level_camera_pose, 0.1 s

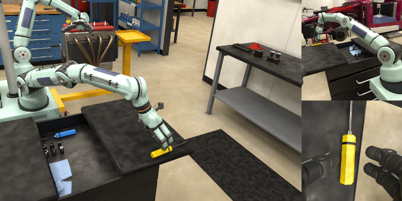R 100 684 888, 46 89 2, 54 -26 -80, 40, tips 0 -31 176, 15 31 178, -15 31 178. L -439 461 1715, 13 7 -99, -99 1 -13, 152, tips 0 92 177, 15 -91 178, -15 -91 178. Camera 1748, 4 48 88, 100 -8 0
R525671472546589502554474420040t500500500i500500500m500500500 L390615679513507401401501487152t500500500i500500500m500500500

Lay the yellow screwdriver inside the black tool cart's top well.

R526678472544590501554474420041t500498501i500499500m500499500
